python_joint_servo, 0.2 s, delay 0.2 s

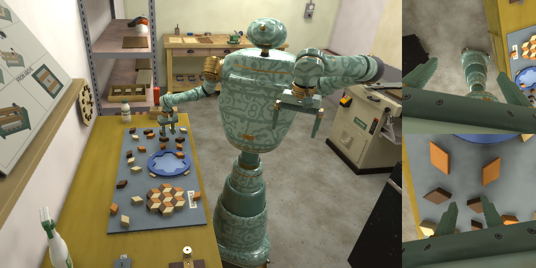R joints -47 14 49 126 81 -115 -39, 72 -485 82, 1 1 -100, 77 -64 0, 43. L joints 129 32 -109 80 161 -120 86, 481 200 503, 0 0 -100, 0 -100 0, 110. Torso joints 481. Base. Camera 1299 205 935, -80 -31 -52, -39 92 4
right.servo_j([-0.822, 0.252, 0.849, 2.193, 1.416, -1.999, -0.672])
right.gripper.move(0.043)
left.servo_j([2.253, 0.556, -1.911, 1.403, 2.808, -2.086, 1.494])
left.gripper.move(0.110)
torso.move(0.481)
base.move(0.000, 0.000, 0.000)

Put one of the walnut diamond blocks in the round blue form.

right.servo_j([-0.850, 0.254, 1.034, 1.956, 1.448, -1.891, -0.903])
